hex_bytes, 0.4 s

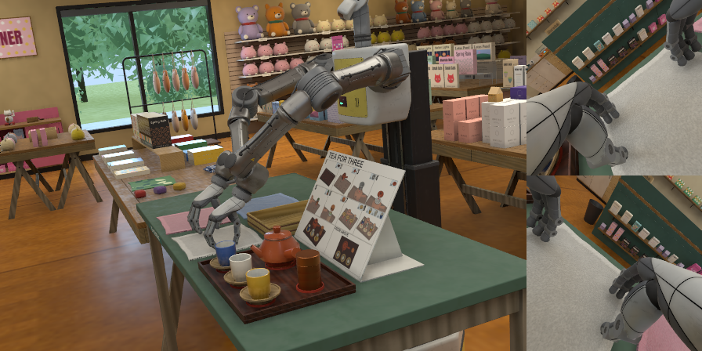R -252 567 1842, -2 100 -1, -90 -2 -43, 50, tips 13 18 134, 25 84 135, 7 84 136, -11 85 132. L -184 567 1673, -3 100 -1, 95 3 30, 50, tips 13 -18 134, 25 -84 135, 6 -84 135, -12 -85 132. Base. Camera 593, -2 21 98, 99 11 0

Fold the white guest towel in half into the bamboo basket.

7FF80085782B7FF7FF8608008008008008008008008008008008008008047FB8637D680980284F800800800800800800800800800800800800800800800
